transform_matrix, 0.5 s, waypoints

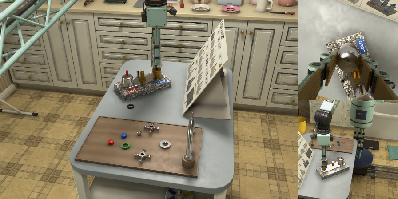R 1086 -189 141, -1 0 -100, -97 -26 1, 49. Base. Camera -140 -466 765, 80 21 -56, 23 -97 -3
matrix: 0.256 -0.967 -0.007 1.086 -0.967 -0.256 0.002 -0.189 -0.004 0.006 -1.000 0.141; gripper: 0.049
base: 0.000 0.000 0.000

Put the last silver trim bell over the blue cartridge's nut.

matrix: 0.255 -0.967 0.001 1.085 -0.967 -0.255 0.003 -0.190 -0.003 -0.001 -1.000 0.129; gripper: 0.040
